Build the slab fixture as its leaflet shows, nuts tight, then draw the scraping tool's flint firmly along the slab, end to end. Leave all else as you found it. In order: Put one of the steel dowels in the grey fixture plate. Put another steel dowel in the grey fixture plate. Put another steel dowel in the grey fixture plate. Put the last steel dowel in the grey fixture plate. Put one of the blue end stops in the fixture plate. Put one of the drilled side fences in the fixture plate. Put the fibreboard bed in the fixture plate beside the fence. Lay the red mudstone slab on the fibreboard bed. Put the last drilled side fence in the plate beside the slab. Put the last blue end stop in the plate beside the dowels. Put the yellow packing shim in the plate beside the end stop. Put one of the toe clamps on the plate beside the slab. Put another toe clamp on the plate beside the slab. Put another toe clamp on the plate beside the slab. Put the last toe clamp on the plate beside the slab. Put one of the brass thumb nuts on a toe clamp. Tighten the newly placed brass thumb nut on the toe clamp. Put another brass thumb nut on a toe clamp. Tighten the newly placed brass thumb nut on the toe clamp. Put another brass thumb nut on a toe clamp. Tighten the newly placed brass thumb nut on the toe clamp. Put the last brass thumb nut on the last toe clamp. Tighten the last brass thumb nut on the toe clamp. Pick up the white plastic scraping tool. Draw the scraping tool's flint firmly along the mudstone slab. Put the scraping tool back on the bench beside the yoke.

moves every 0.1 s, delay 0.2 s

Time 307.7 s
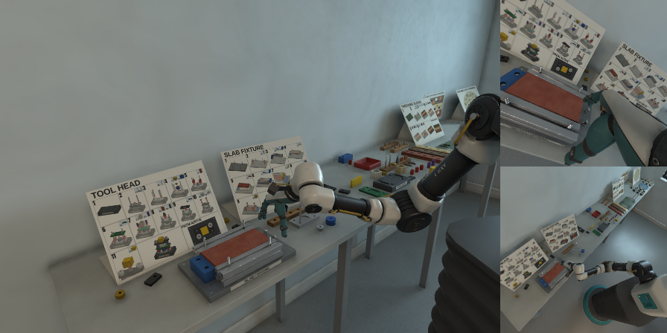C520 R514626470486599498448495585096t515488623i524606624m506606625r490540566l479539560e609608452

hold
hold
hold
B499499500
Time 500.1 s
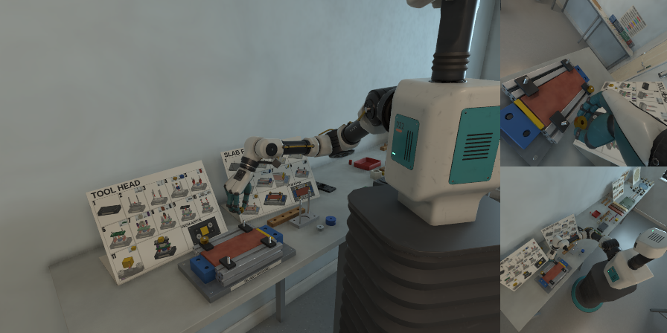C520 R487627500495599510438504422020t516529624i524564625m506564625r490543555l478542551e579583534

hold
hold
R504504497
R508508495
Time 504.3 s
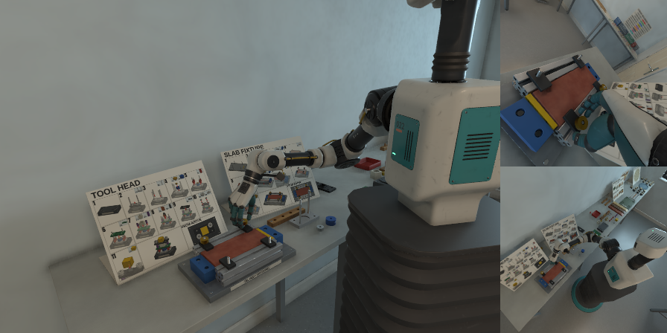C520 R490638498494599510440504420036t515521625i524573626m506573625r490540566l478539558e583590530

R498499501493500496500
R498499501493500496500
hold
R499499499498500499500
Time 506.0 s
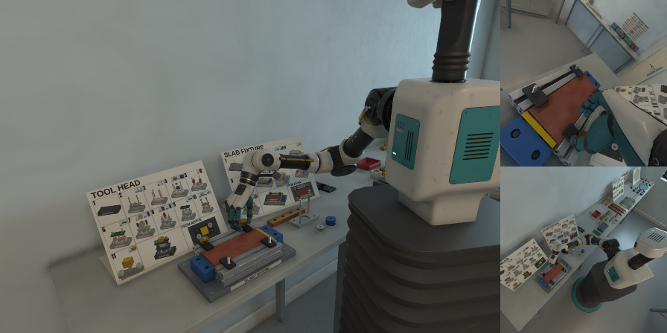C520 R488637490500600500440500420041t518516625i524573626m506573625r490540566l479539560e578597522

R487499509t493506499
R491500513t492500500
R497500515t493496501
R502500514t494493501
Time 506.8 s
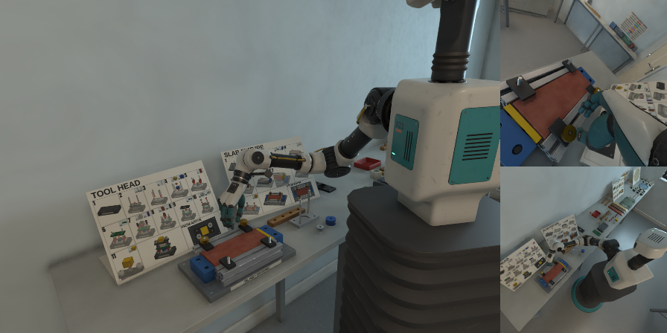C520 R482637496500600500440500420028t510530622i524573626m506573625r490540566l479539560e574595523

R513499490t506492501
R510499486t508497501
R505499484t509501501
R499499484t508505500
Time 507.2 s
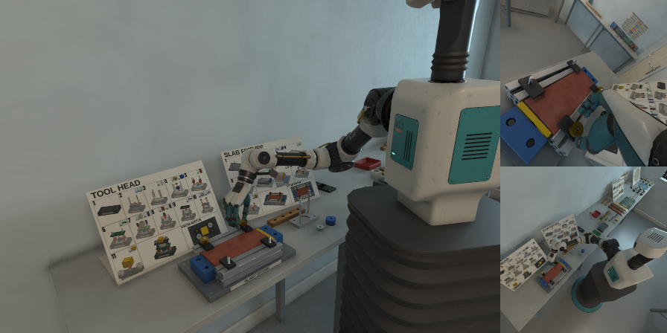C520 R487637496500600500440500420042t509516624i524573626m506573625r490540566l479539560e578592527

R493499488t506508500
R489499492t502509499
R488499498t499509499
R487499503t496509499
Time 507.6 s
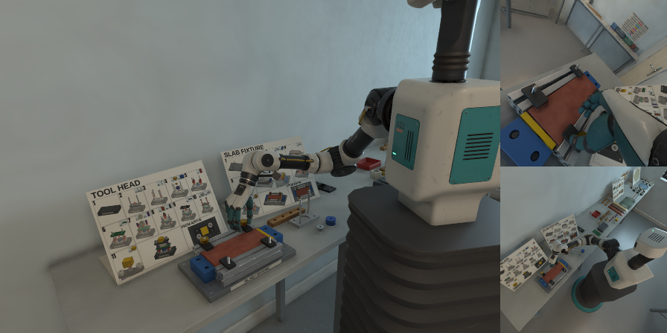C520 R487638490500600500440500420043t520515625i524573626m506573625r490540566l479539560e577597522

R489499509t493507499
R490499513t491504500
R495499515t489499500
R501501515t488493501
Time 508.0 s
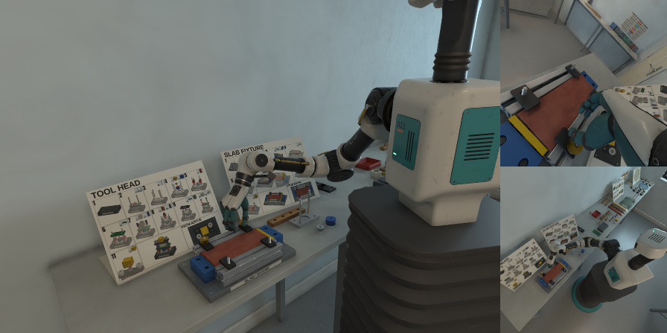C520 R484637490500600499440500420031t525526624i524573626m506573625r490540566l479539560e575598520

R507501513t490489501
R512500508t493486502
R515499502t498486502
R515499495t501490502
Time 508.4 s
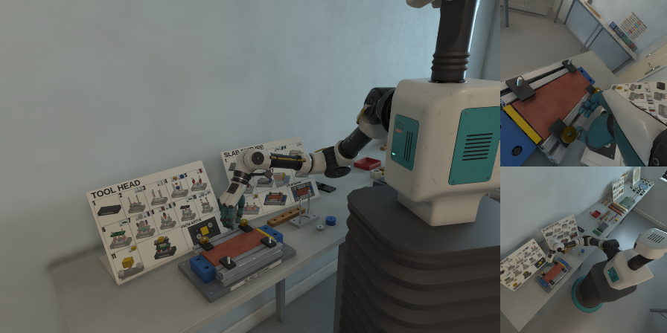C520 R482638495500600500440500420027t511531622i524573626m506573625r490540566l479539560e574595523

R511499490t504495501
R507499487t505498501
R502499485t506502500
R498498485t506506500
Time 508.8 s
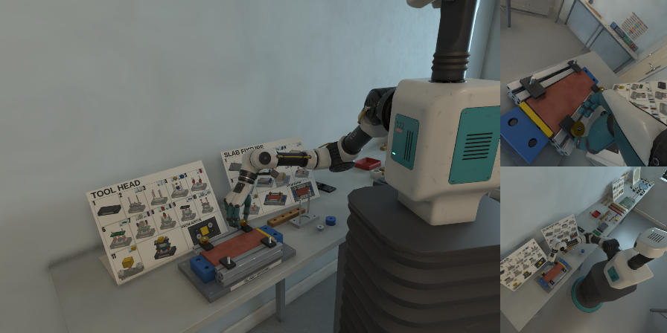C520 R488638495500600500440500420044t509514625i524573626m506573625r490540566l479539560e579592527

R493498488t504508499
R490498492t503511499
R487499497t500513499
R486498502t497512499
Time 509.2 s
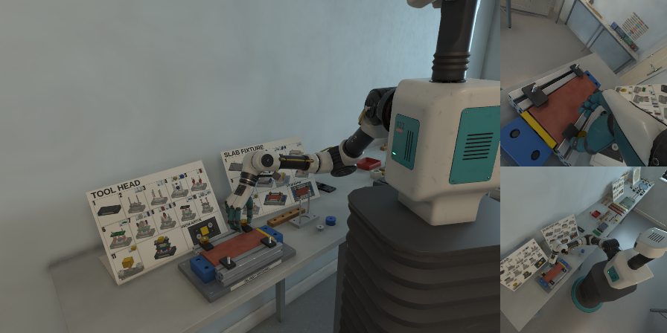C520 R488638491500600500440500420046t517511625i524573626m506573625r490540566l479539560e579596523

R487499508t493511499
R489499513
R494500516t488501499
R500500516t490495500
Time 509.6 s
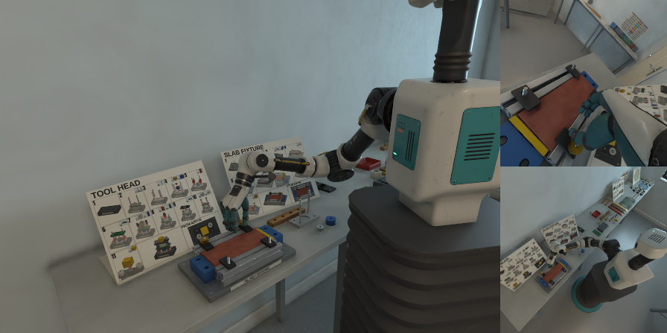C520 R483638491500600499440500420028t522529623i524573626m506573625r490540566l479539560e574597520

R507500512t492491501
R512500507t496488502
R513499501t499489502
R514499495t502490502
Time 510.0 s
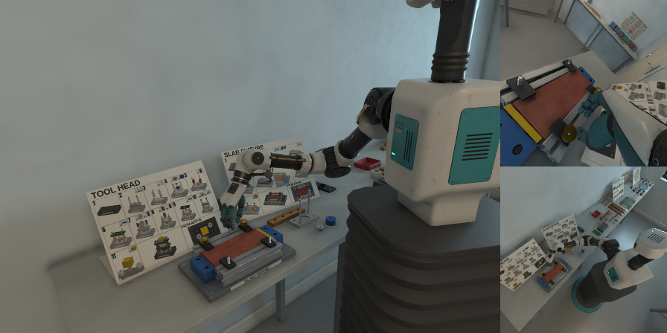C520 R483638496500600500440500420029t510528623i524573626m506573625r490540566l479539560e575594525

R512499490t505493501
R509498486t508496501
R503498485t510501501
R498499485t509505500
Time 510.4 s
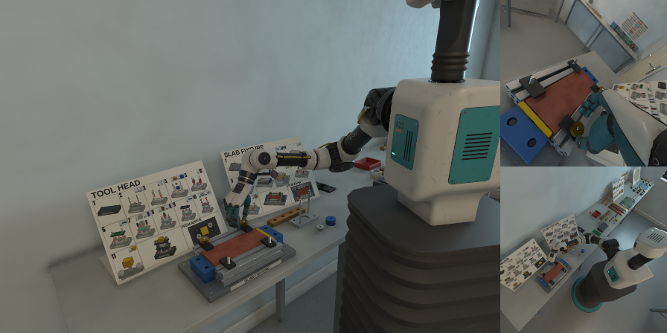C520 R487638496500600500440500420041t507517624i524573626m506573625r490540566l479539560e579592527

R493499488t507508500
R489499491t504511499
R487499497t501512499
R486498502t497511499
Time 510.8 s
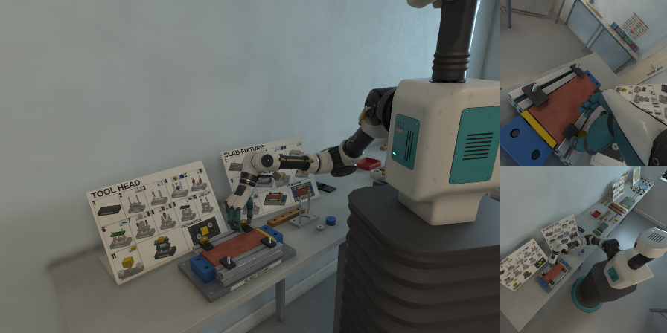C520 R488638491500600500440500420045t518512625i524573626m506573625r490540566l479539560e579596523

R488498508t494509499
R490499513
R495499515t490500500
R500500515t489494501
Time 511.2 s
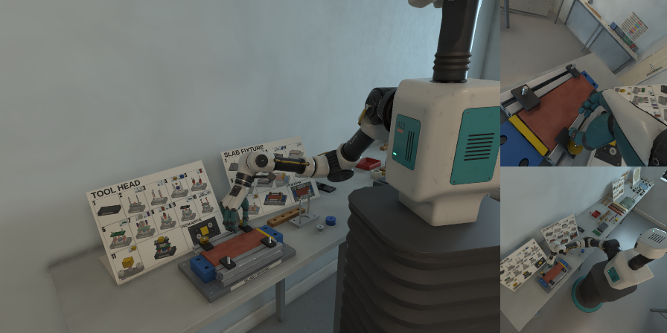C520 R484638490500600499440500420031t524527624i524573626m506573625r490540566l479539560e575598520

R506500512t490489502
R511500509t492485502
R514500502t497484502
R515500498t501486502
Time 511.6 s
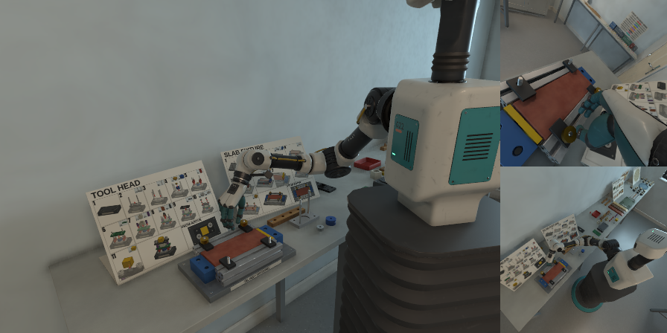C520 R482638495500600500440500420024t512534622i524573626m506573625r490540566l479539560e574595523

R514499499t505490502
R512499504t507495501
R507500506t505502500
Rt503506500
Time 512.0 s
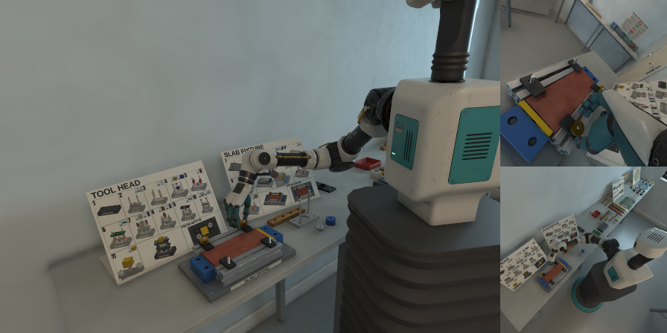C520 R488638497500600500440500420042t511515625i524573626m506573625r490540566l479539560e580589529

hold
Rt501504500
hold
R498498496
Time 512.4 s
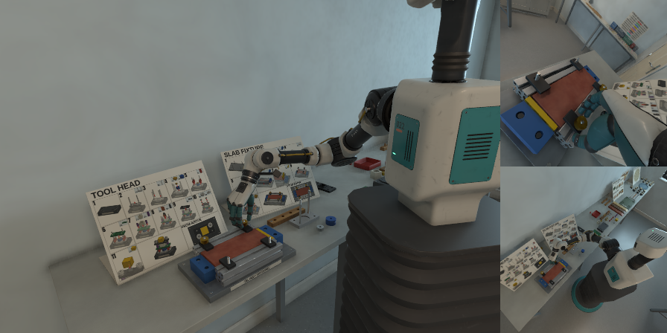C520 R489639498500600500440500420037t515520625i524573626m506573625r490540566l479539560e581588531

R494498492
R494498488
R500498486
R503498484
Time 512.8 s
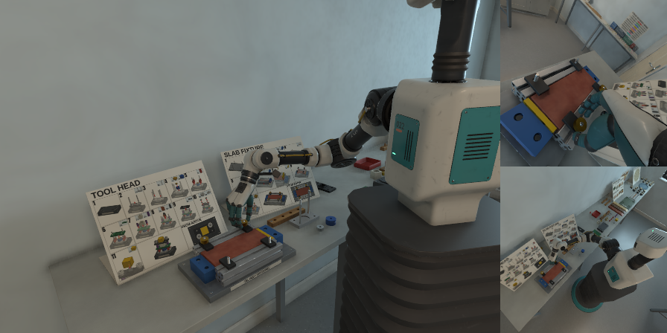C520 R488638497500600500440500420037t515521625i524573626m506573625r490540566l479539560e580590529

R501498483t502507499
R495498485t502509499
R490499488t501510499
R486499494t499511499
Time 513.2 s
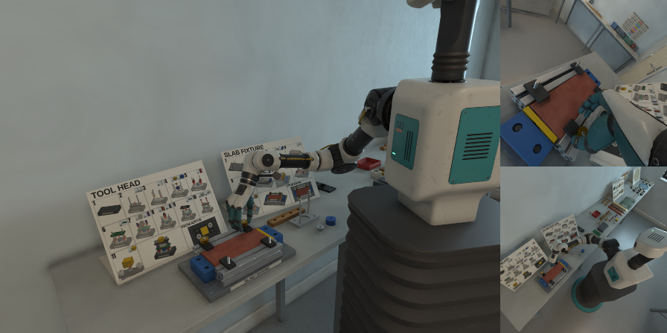C520 R489638493500600500440500420043t515515625i524573626m506573625r490540566l479539560e580594525

R485499500t497510498
R486499507t495507498
R489499512t493501499
R494499515t494497500
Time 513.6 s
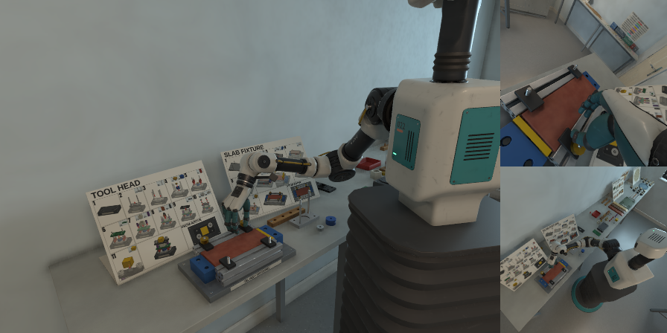C520 R484638489500600500440500420030t520527623i524573626m506573625r490540566l479539560e575598519

R500499515t496494501
R506500512t497491502
R511500509t498489502
R513499503t500491502
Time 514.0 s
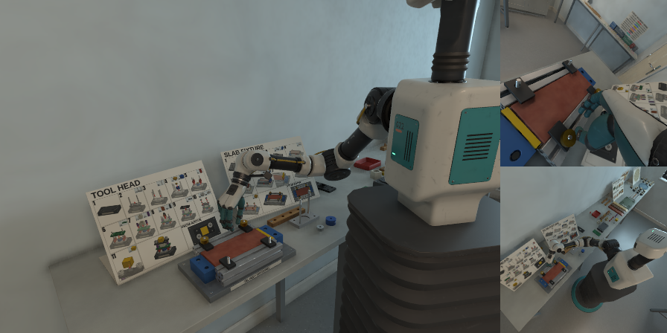C520 R482638495500600500440500420028t513530622i524573626m506573625r490540566l479539560e574595522

R514499498t502491502
R513499492t505493501
R512499487t506497501
R506498485t505501500
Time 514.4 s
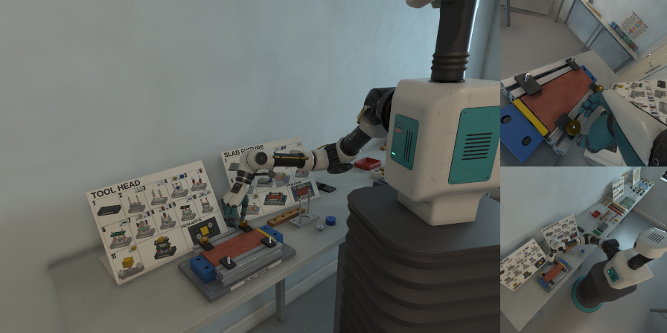C520 R486639497500600500440500420040t510518625i524573626m506573625r490540566l479539560e578592527

R501498483t504504500
R495499486t503505500
R490499489t502508500
R487499495t500508499
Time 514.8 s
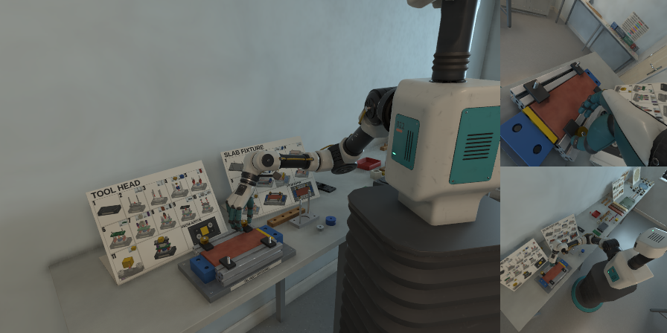C520 R489639492500600500440500420044t515514625i524573626m506573625r490540566l479539560e580594525

R486499501t498507499
R487499506t495507499
R488498511t491505499
R492499515t489500500
